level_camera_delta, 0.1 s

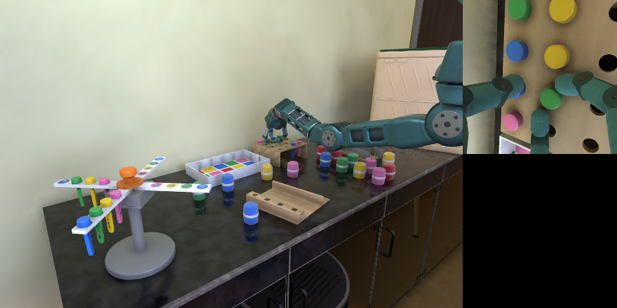R 177 380 1336, -7 87 48, 12 49 -86, 35, tips 0 -26 152, 22 13 152, -22 13 152. Base. Camera 475, -1 32 95, 100 4 0

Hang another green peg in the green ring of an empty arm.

R500503500500500500487t500508500i493496500m507496500 B500500500
